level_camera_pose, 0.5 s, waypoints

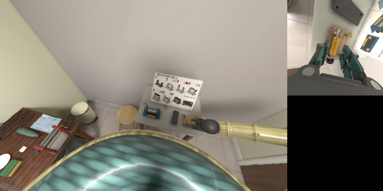R 410 753 301, 11 90 42, 25 -44 86, 40. Camera 861, 0 78 62, 100 0 0
R602688325511590542525456586040

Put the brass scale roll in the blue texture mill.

R606697328511590543523456587040
